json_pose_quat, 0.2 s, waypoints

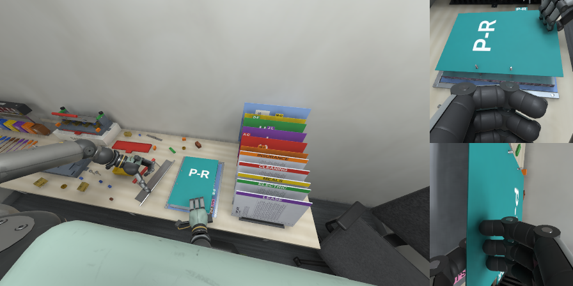R 349 142 85, 87 32 -38, 35 15 92, 0, tips 0 -23 145, 23 -12 128, 0 -12 128, -23 -12 129. L 420 364 153, 14 -76 -64, -99 -7 -13, 55, tips 0 95 133, 23 22 98, 0 22 98, -23 22 98. Base. Head 10 50. Camera 128 17 797, 63 11 -77, 17 -98 0
{"right": {"position": [0.349, 0.142, 0.085], "rotation": [0.325, 0.468, 0.687, 0.451], "gripper": 0.000, "thumb": [0.000, -0.023, 0.145], "index": [0.023, -0.012, 0.128], "middle": [0.000, -0.012, 0.128], "ring": [-0.023, -0.012, 0.129]}, "left": {"position": [0.420, 0.364, 0.153], "rotation": [0.243, 0.644, -0.635, 0.351], "gripper": 0.055, "thumb": [0.000, 0.095, 0.133], "index": [0.023, 0.022, 0.098], "middle": [0.000, 0.022, 0.098], "ring": [-0.023, 0.022, 0.098]}, "base": [0.000, 0.000, 0.000], "head": [0.176, 0.872]}

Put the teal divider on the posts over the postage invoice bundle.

{"right": {"position": [0.349, 0.142, 0.083], "rotation": [0.325, 0.468, 0.687, 0.452], "thumb": [0.000, 0.008, 0.128], "index": [0.023, -0.020, 0.123], "middle": [0.000, -0.020, 0.123], "ring": [-0.023, -0.020, 0.124]}, "left": {"thumb": [0.000, 0.094, 0.132]}}
